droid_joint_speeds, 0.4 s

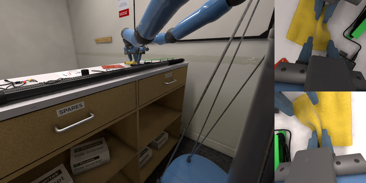R joints 11 59 42 18 -101 -100, 724 -272 918, 4 29 -96, 100 4 6, 12. L joints -28 57 44 21 -75 -50, 698 -196 942, 23 -51 -83, -96 -25 -11, 36. Torso joints 598. Camera -40 567 1041, 64 -69 -34, -74 -67 -2

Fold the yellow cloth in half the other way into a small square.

[0.00, 0.00, 0.00, 0.00, 0.00, 0.00, 0.93, 0.00, 0.01, -0.04, 0.00, 0.02, -0.01, 0.62, 0.000]
